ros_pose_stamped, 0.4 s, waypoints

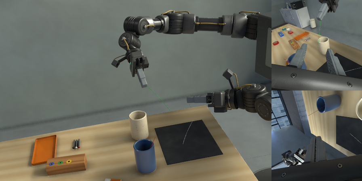R 675 -144 265, 8 83 -55, -4 -55 -84, 1. L 557 37 248, 63 -75 -20, -75 -52 -41, 46. Camera 1015 904 812, -25 -85 -46, -93 34 -12
right_pose: {position: {x: 0.6747, y: -0.1441, z: 0.2651}, orientation: {x: -0.879, y: 0.035, z: -0.025, w: 0.474}}
right_gripper: {position: 0.0005}
left_pose: {position: {x: 0.5570, y: 0.0375, z: 0.2480}, orientation: {x: 0.615, y: -0.469, z: 0.619, w: 0.137}}
left_gripper: {position: 0.0458}

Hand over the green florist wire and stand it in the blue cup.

right_pose: {position: {x: 0.6954, y: -0.0967, z: 0.2746}, orientation: {x: -0.928, y: -0.021, z: -0.093, w: 0.361}}
right_gripper: {position: 0.0030}
left_pose: {position: {x: 0.5456, y: 0.0713, z: 0.2565}, orientation: {x: 0.615, y: -0.470, z: 0.617, w: 0.140}}
left_gripper: {position: 0.0498}
